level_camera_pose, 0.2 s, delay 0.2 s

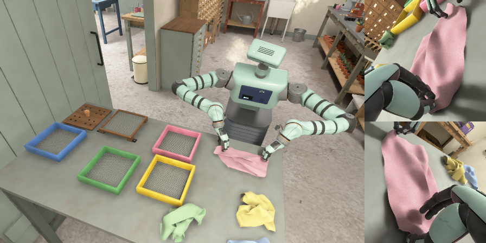R 254 827 813, 0 100 0, 39 0 -92, 36, tips 13 15 104, 18 64 105, 3 63 105. L 476 828 739, 0 100 1, 87 0 49, 0, tips 13 -37 102, 18 -47 105, 3 -45 104. Base. Camera 858, 3 63 77, 100 -4 0
R563707453500600500539500408036t500500500i500500500m500500500 L619707435500600501587500549000t500500500i500500500m500500500 B500500500

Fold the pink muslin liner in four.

R563701455500600500539500408036i500500499 Lt501493497i500507497
